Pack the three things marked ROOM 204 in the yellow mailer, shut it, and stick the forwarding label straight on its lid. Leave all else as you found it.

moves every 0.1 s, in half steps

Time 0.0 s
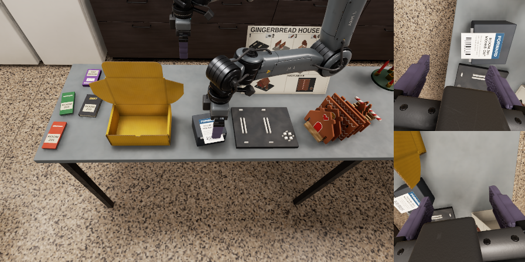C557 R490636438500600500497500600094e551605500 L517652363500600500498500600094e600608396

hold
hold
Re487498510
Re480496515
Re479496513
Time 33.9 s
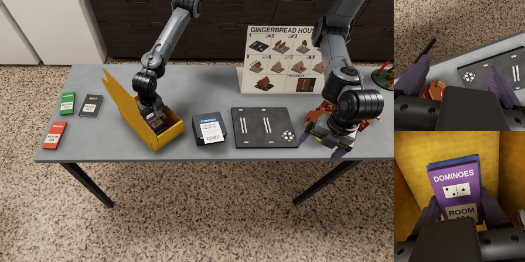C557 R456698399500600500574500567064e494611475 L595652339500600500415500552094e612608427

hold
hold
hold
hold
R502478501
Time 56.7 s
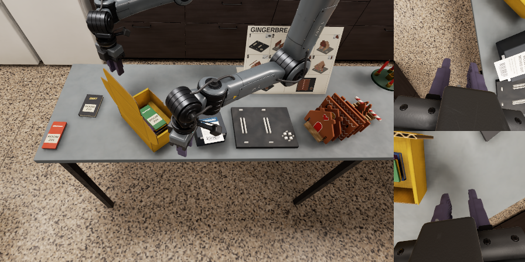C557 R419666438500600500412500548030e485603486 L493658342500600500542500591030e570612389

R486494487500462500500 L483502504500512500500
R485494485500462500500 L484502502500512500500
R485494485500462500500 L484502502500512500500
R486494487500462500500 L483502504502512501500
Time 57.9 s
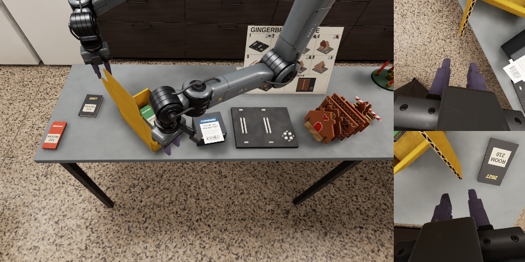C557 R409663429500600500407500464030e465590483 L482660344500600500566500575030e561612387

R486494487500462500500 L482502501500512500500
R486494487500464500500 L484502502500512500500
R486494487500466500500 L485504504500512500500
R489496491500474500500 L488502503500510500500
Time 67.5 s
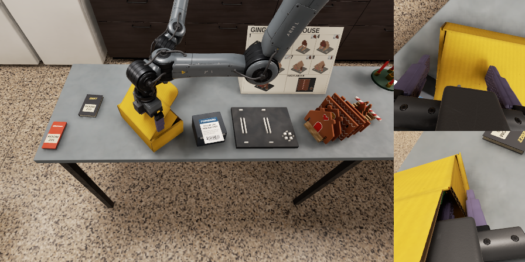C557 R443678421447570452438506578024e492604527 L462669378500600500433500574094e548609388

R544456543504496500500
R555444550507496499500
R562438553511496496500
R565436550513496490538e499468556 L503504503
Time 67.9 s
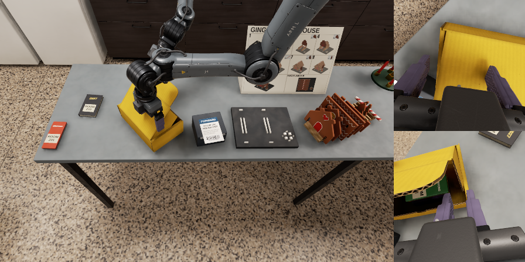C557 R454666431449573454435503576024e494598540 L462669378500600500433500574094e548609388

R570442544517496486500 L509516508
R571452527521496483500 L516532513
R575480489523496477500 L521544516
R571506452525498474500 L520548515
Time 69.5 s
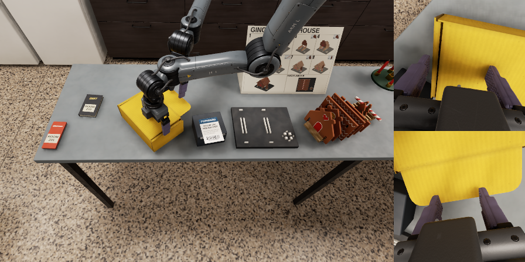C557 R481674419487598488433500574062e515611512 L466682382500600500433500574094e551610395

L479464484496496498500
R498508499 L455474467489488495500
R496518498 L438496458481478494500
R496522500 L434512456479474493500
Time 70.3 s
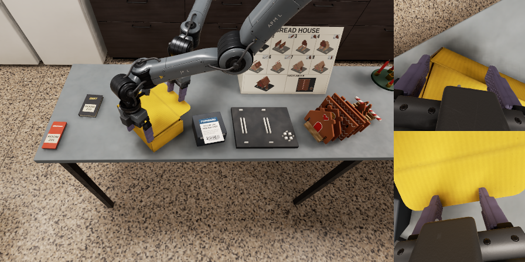C557 R481681419487598488433500574062e515611511 L451684371507598484420515558094e528602390

R499536497
R498542499
R499546502501500498500
R505552504
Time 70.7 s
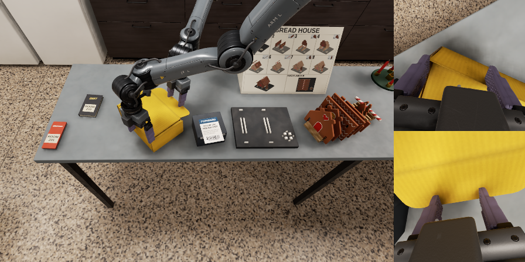C557 R480688418487598488433500574062e515612508 L451684371508598484420515558094e528602390

R508552508503500497500
R508546508
R504536506
R504506506
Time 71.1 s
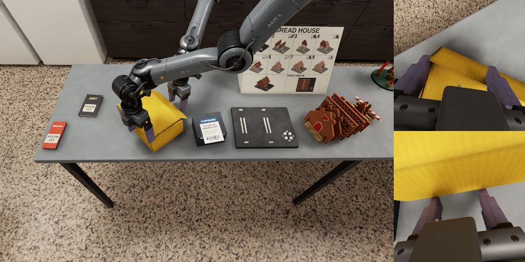C557 R482697419488599489433500574062e516612506 L451684371508598484420515558094e528602390

R500470500
R497452497499500502500
R493448495496500505500 L502502501
R491450492492500508500
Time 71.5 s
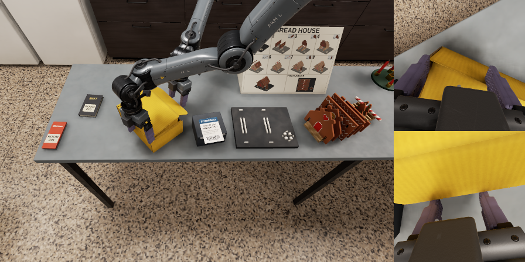C557 R482690420487598488432500574062e516612509 L451684371507598484420515558094e528602390

R486456487489502510500
R481464483487502514500
R476472479487500514500
R467482470488500512500
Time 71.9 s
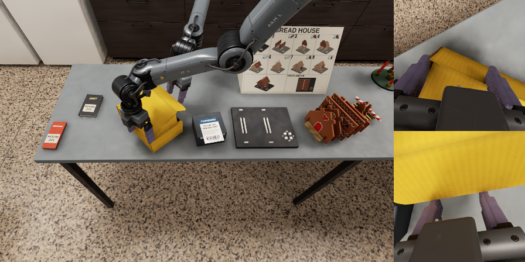C557 R479682417479596481432500574062e512611514 L451684371507598484420515558094e528602390

R457490464492500509500
R454496460492500508500
R454496460495502507500
R462496466496502505500
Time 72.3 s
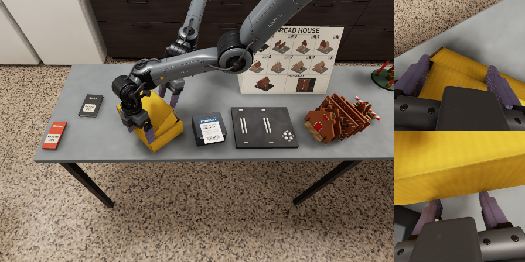C557 R470681409474593476433500574062e508611508 L451684370507598484420516558094e528602390

R468496473
R482500486
hold
hold
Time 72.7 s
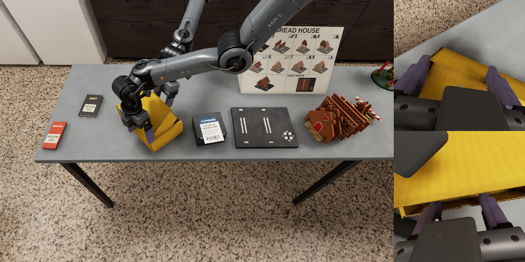C557 R466681406473593475433500574062e507611504 L451684371507598484420515558094e528602390

hold
R493506497
R488514493
R488520493
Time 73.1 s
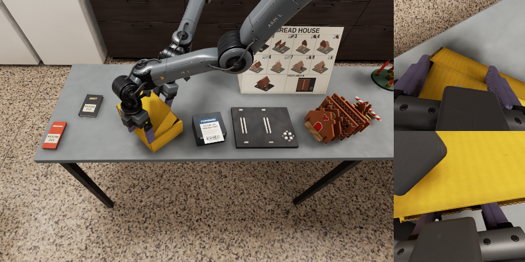C557 R465683404473593475433500574062e506611503 L451684371507598484420515558094e528602390

R494522498 L502500505
R498514499 L499484502
R498506499500498500500 L498464499502502501500
L511448500510510502500
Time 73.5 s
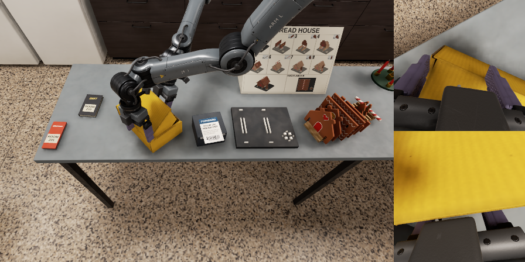C557 R464685404472593474432500573062e506611502 L451679371506599485420514559094e529602389

L528444501515518505500
L543450501519522506500
L547458507519522506500
R502502501 L546480515514518504500
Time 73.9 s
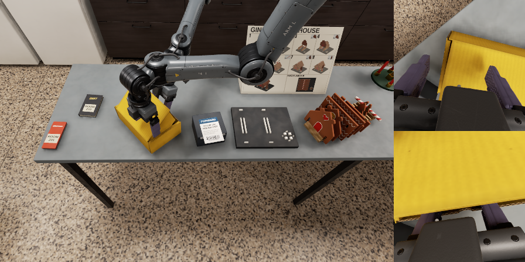C557 R464685404473593474432500573063e506611501 L459669372500600497430502572094e543608385

L542506525508510501500
L535522526504504500500
L526526520
L522530518
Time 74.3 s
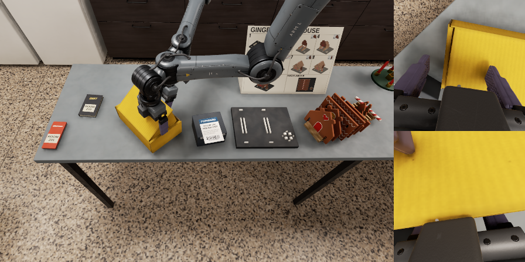C557 R464686405473593475432500573062e506611502 L465672376499600500432499573094e551610389

R501492498 L521532518
R506478502 L515522511
R512466512
R530456526
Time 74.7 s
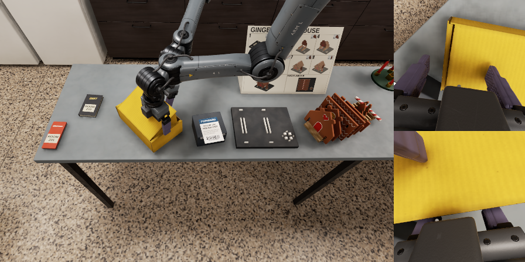C557 R466681406473593475432500573062e507611504 L467675378499600500432499573094e553610391

R547452542 L507510505
R556452551500502500500 L510518507
R555450550 L513528510
R543456541 L516530513
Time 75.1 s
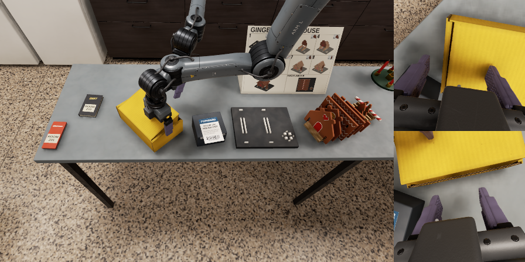C557 R478670417472593475432500574062e506610518 L469679379500600500432499574094e553611393

R530470526 L516528513
R515484511 L511526509
L508524506
L505516504
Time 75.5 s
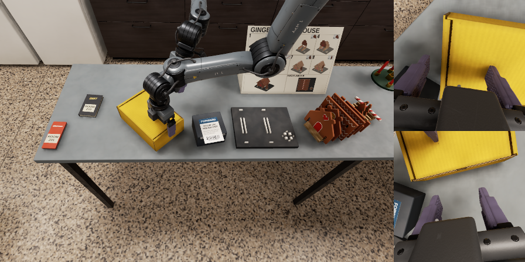C557 R480667419472593475432500574062e504608522 L471683381499600500432499574093e555611396

L504504502
L504484502
R501500503 L502460501
L497436497
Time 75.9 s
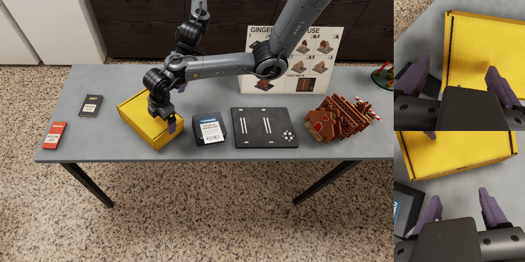C557 R481667419473593475432500574062e504608522 L471678381500600500432500574094e556611394

L499426497
L502438501
L502458501
L499478502
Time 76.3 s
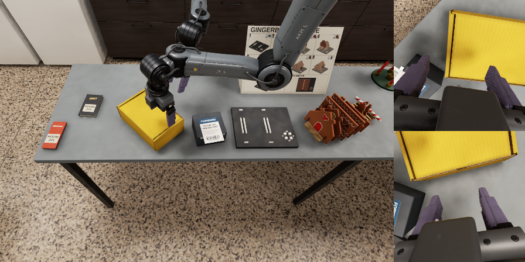C557 R481667419473593475432500574062e504608522 L471666381500600500433500574094e557611384

hold
L500500500
hold
L503500497
L517500486497508503500
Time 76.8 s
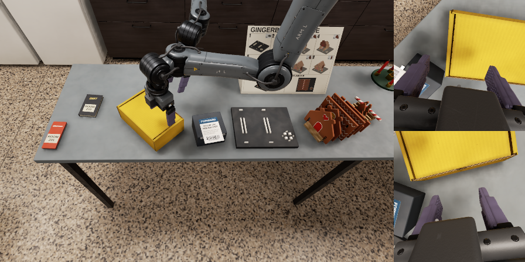C557 R480667419472593475432500574062e504608522 L471665381500600500433500574094e557611383

L536500472492516503500
L556500457487522505500
L569500447482528505500
L575500443482530505500
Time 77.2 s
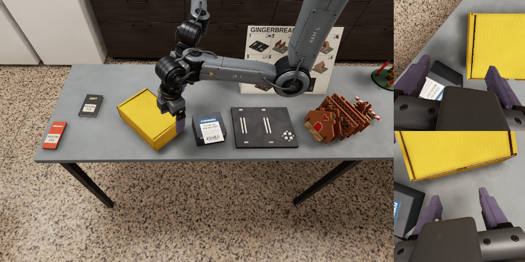C557 R480667419472593475432500574062e504608522 L480665374496600493443504582094e571611376

L573500442482532505500
L572500444482532507500
L572500444482532507500
L568500449483530508500e592478534
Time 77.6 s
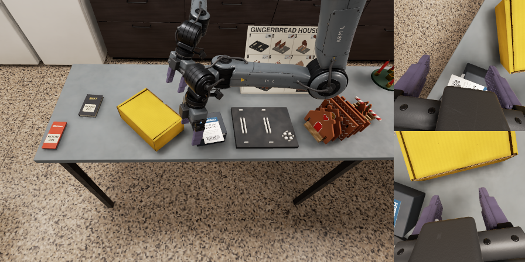C557 R481667419473593475432500574062e504608522 L499665361487597480467515593094e593607373

L559500454483532508460e585478565
L546502465485532509460e572478586
L532502472487532510460e555476589
L518504484491532511461e537478579
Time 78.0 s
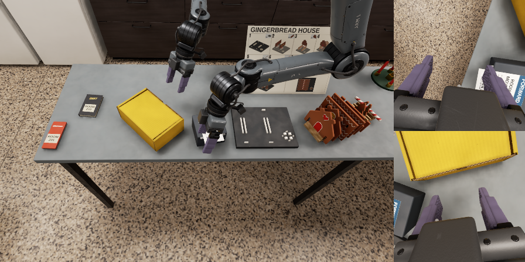C557 R481667419473593475432500574062e504608522 L509665353475593474489524596077e608602391

L507504494493534512500e527480559
L502504501493534512500e521484537
L499504502493534512500
L498504504494534513500
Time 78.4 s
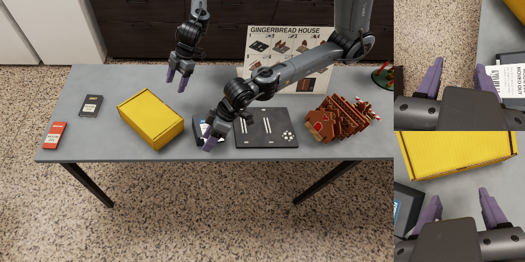C557 R480667419473593475432500574062e504608522 L510666352461589477512530595052e613598400

L500504504494534513500
L501504503494534513500
L501506503494534513500
L499504502494536513500
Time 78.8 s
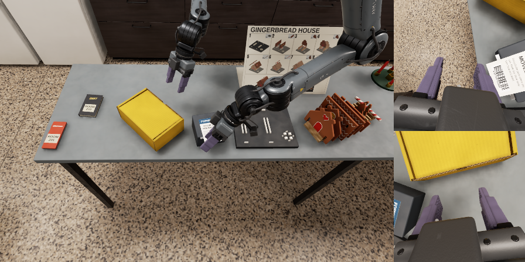C557 R480667419472593475432500574062e504608522 L511667353448584485532536587052e618595395

L501504503495536511500
L503504503495534511500
L502504505494534513500
L502504505494534513500
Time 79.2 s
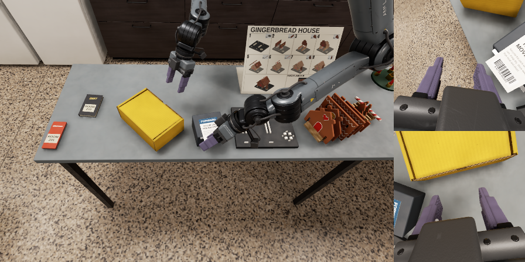C557 R480667419473593475432500574062e504608522 L511668354438578497551543574052e622593385

L501504503493534512500
L501504503493534512500
L502504505494534513500
L504504506495534511500e496494459
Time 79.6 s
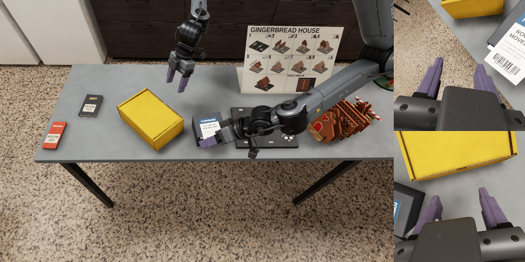C557 R480667419472593475432500574062e504608522 L511669355431572510563552557052e623590375

L505504504495534511500
L503504503494534513500
L503504503493534512500
L504504506493534512500
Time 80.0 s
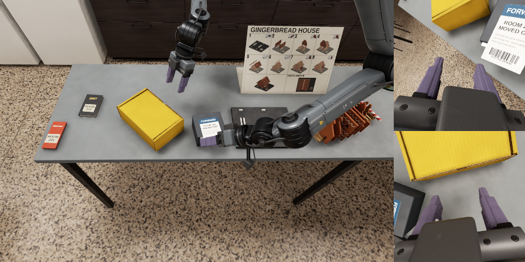C557 R480667419472593475432500574062e504608522 L512670355430567525571561537052e622589366

L506504507495534511500
L507504505495534511500
L507504505494534513500
L507504505494534513500
